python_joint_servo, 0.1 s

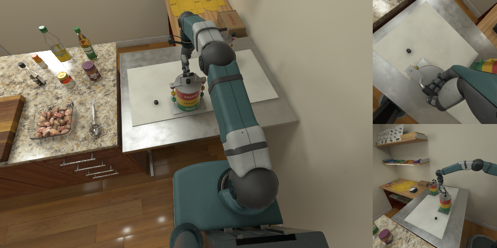R joints -9 66 45 80 2, 642 113 269, -74 -10 -67, 66 8 -74, 12, tips 15 34 123, 25 60 124, 7 61 125. Torso joints 881. Base. Head -4 62. Camera 4 167 934, 46 -3 -88, -7 -100 0
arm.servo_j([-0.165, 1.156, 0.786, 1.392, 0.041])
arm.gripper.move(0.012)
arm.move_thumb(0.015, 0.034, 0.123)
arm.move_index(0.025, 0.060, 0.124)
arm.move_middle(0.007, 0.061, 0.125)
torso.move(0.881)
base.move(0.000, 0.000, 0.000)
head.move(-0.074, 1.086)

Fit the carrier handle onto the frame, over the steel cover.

arm.servo_j([-0.165, 1.158, 0.780, 1.396, 0.040])
arm.gripper.move(0.000)
arm.move_thumb(0.014, 0.034, 0.123)
arm.move_index(0.025, 0.059, 0.124)
arm.move_middle(0.007, 0.060, 0.125)
